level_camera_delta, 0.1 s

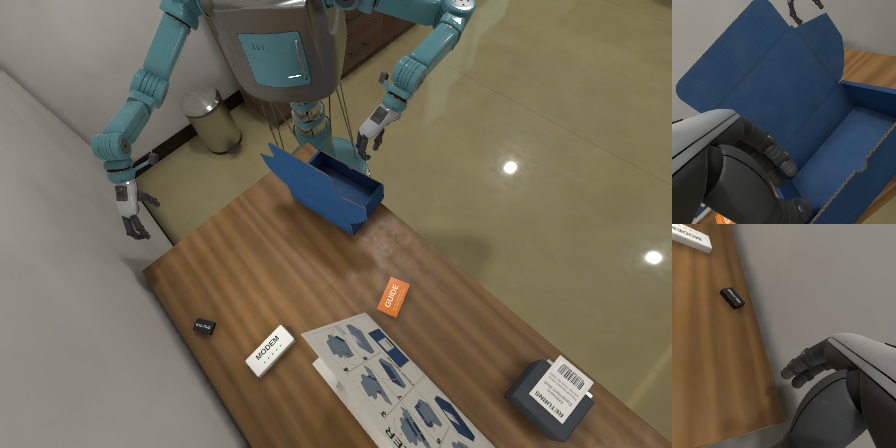R -655 806 482, 0 100 0, -9 0 -100, 88, tips 15 -5 124, 21 98 126, 4 98 125. L -13 788 646, -10 99 -10, 74 14 65, 24, tips 15 -27 124, 21 -67 126, 4 -66 125. Base. Camera 960, -12 88 46, 99 14 0

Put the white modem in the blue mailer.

R499501499500500500499t500500500i500500500m500500500 L499500499500500500501t500500500i500500500m500500501 B531448568
